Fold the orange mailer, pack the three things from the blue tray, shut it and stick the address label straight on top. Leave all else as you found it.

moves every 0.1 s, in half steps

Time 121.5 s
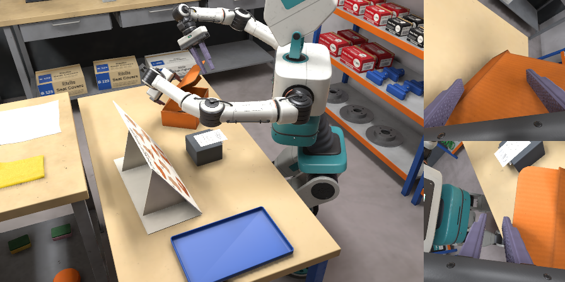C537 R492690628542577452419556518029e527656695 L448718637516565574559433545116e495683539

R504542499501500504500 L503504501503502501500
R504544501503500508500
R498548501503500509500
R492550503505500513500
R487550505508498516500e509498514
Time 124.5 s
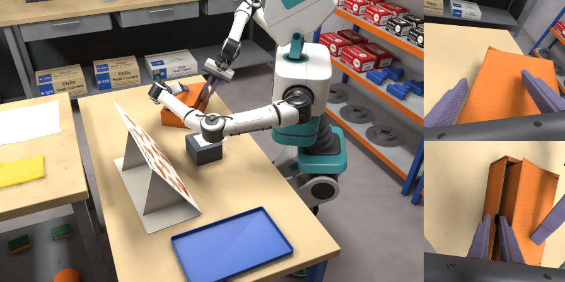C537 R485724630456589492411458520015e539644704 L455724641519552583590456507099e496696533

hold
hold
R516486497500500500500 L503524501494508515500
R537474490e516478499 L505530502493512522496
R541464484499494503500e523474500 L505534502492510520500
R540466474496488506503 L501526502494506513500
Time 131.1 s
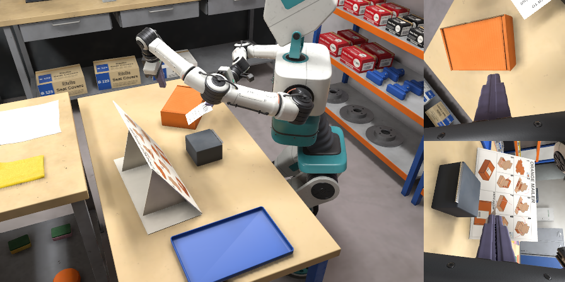C537 R490705588445526420465406494000e534704715 L445693605509591540480541411000e498662544

R453506609501532497500
R453504609501532497500
R454504611500532500500
R455504610500532500500
R455506610501532497500e552488539
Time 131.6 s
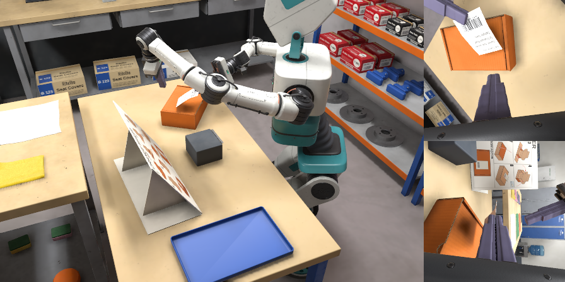C537 R477706619424527440464407504000e550704729 L445693605509591540480541411000e498662544

R457504603501528497500e547484532
R473502564500518500500e530494519
R493500522
L500500500
R499500498
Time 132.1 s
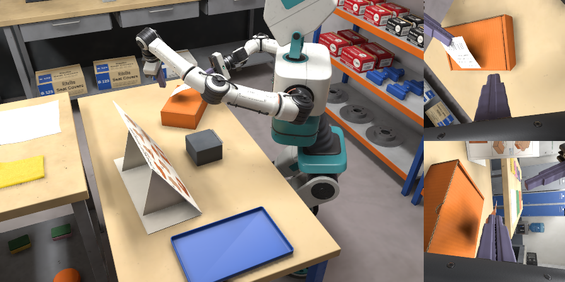C537 R471706633417528451464407509000e557702734 L445693605509591540480541411000e498662544

R499502498 L501502504
R500510500 L512520521502500499500
R503516501500498500500 L523540541506502498500
R503518501 L527550548508502497500
R501520502 L530548549506502498500
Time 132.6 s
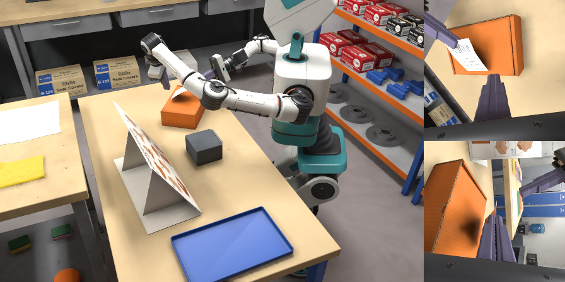C537 R472709633418527450464407509000e558704734 L449700613510590542480543412000e496668541

R500520500 L530548549506502500500
R500520500 L528546552506500500500
R504522499 L525538559504500499500
R510522499 L520530571
R512522498 L518526578
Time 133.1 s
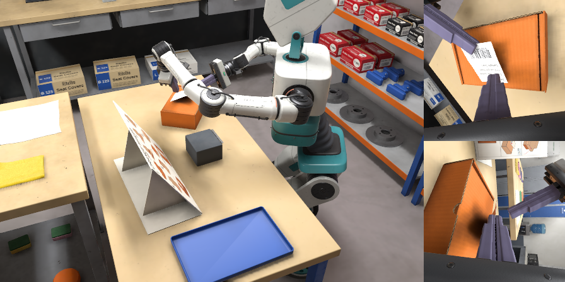C537 R473715633418527450464407509000e560707734 L456711629511589545479547414000e495675544

R510522499 L518528572
R509530497e513528495 L511540543
R508538497e521554488 L503552514
R504526499e519550487 L497552499502500499500
Re508522493 L497544499
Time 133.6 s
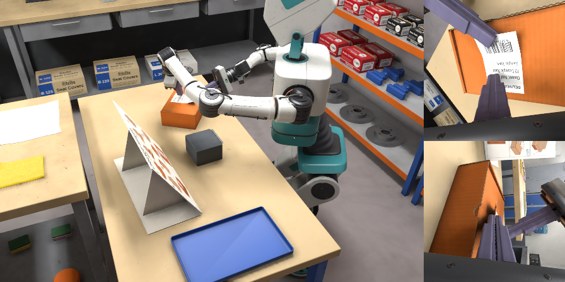C537 R475723633418528450464407509000e564717732 L458723639511588545480547414000e494680549

L500526500
R500500500500500500510
R500500500500500500507
R500496500500500500510
R500494500
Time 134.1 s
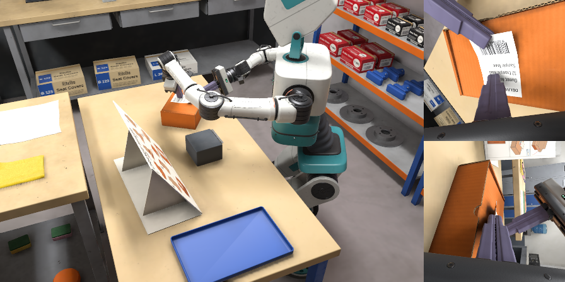C537 R475722633418528451464407509000e564717732 L458725639511588546479548414000e494682548

R504494499
R516496497
R526498495e512514498
R528500495e516528492
R527498497499500498500e518528492 L502506499
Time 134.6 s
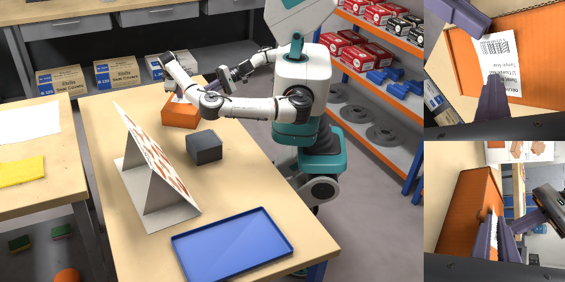C537 R479721632418528450464407509010e566720731 L458725639511588546479548414000e494682548

R522488514498500488500e514492510 L500496500
R517478532495500479500 L500482500
R516472541493500475500 L500468500
R516474539493500475500 L504468499
R510484524497500484500 L520480495
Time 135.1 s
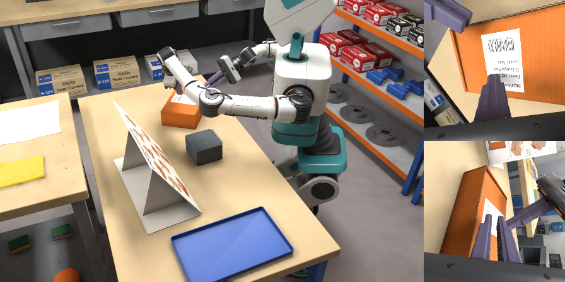C537 R485716639424540449448416512010e571709737 L458720639511588546479547414000e494679549

R503494509 L537492491
L543498489
L543500489e503494465
L535510492e503500467
L527522493
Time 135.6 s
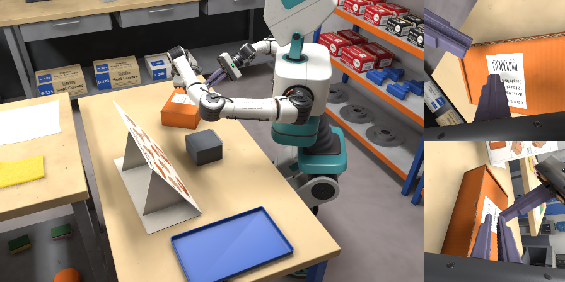C537 R485715641425541449446417513010e571707738 L469720636511588546479547414000e495679540

L513534495
R500502500 L504542499
L500526500
hold
hold
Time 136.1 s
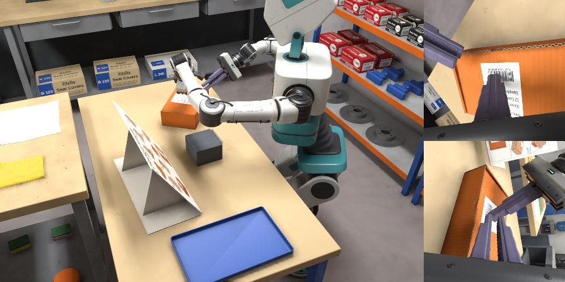C537 R485715640424541449446417513010e572707738 L471725636511588546479548415000e495682538

R504492518499500498506 L501464496
R510482537499498498513 L500422487496500501510
R515474544 L500414458495498510500
R515476544500500500520 L501438423491496516520
R514476542 L497458399489494518500
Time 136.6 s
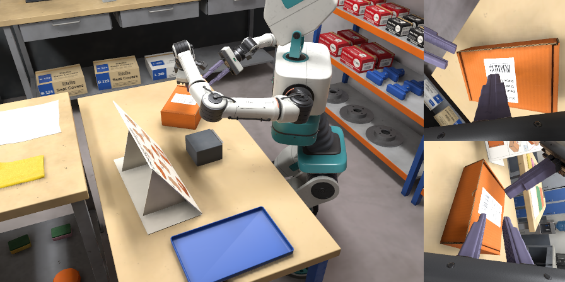C537 R488711649425542449445417513030e583698743 L471710626504590543478542412000e497673532

R515478544500500500506 L500470394488494519530
R515478544 L501476392488494519500
R514478542500500500507 L499476392488494519540
R512476542 L498476391488494519500e542482426
R513476544501500502507 L498474391486494520527
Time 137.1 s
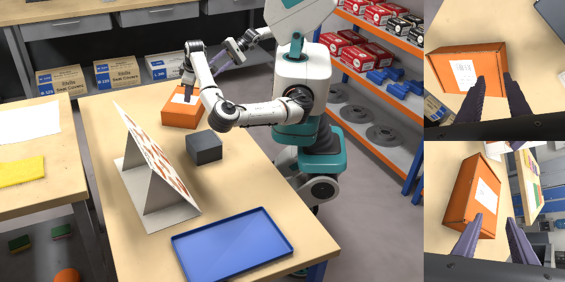C537 R492704661425542449445417513043e599686744 L470703597484593533477528407040e506669510

R514478542 L500474390486494520500
R514480540 L501476398488496519500
R508488525 L500486439493498511500
R503496508 L500496481
hold
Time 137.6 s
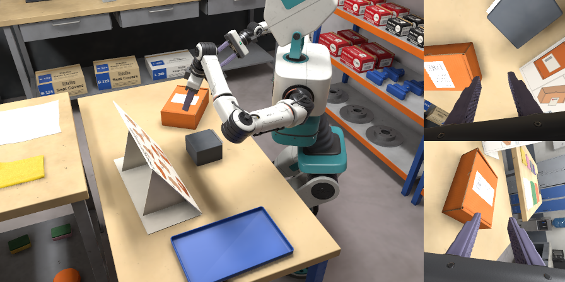C537 R495700669425541449446417512050e610678742 L471698577470592525477518404050e515669497

hold
R500500500 L500500500
hold
hold
hold
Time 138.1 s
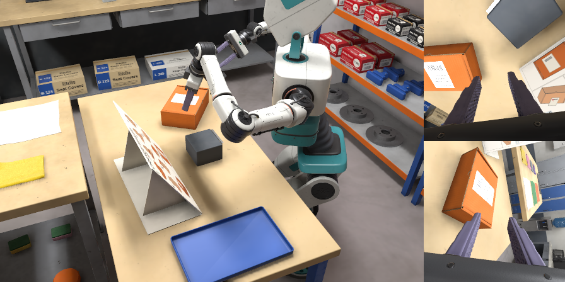C537 R495700669425541449446417512050e610679742 L470698577471593524477518404050e515668498

hold
hold
hold
hold
hold
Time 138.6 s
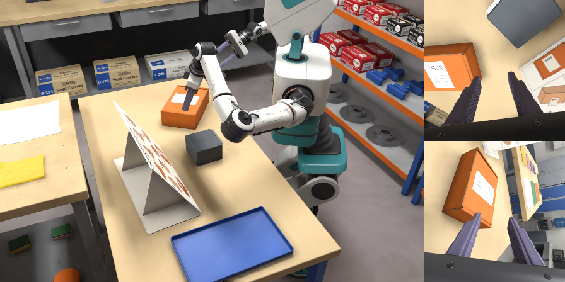C537 R495700669425541449446417512050e610679742 L470698577471593524477518404050e515668498

done
